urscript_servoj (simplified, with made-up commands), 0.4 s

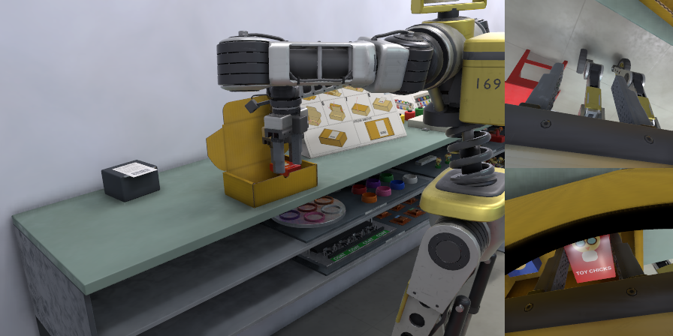R joints 74 7 -88 77 75 -87 87, 454 22 57, 0 -1 -100, -29 -96 1, 48. L joints 102 58 -109 133 89 -80 73, 320 201 137, 0 0 -100, 0 -100 0, 60. Torso joints 465. Base. Camera -286 1100 487, 59 -74 -31, -80 -60 -7
right: servoj([1.2952, 0.1261, -1.5356, 1.3400, 1.3046, -1.5147, 1.5114])
right: rq_move(143)
left: servoj([1.7807, 1.0200, -1.8970, 2.3159, 1.5508, -1.3895, 1.2805])
left: rq_move(116)
set_torso([0.465])
set_base([0.000, 0.000, 0.0000])

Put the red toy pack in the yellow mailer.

right: servoj([1.2442, 0.1112, -1.5839, 1.2866, 1.2691, -1.4384, 1.4914])
right: rq_move(156)
left: servoj([1.7791, 1.0197, -1.8982, 2.3156, 1.5485, -1.3880, 1.2807])
set_base([0.000, 0.000, 0.0001])
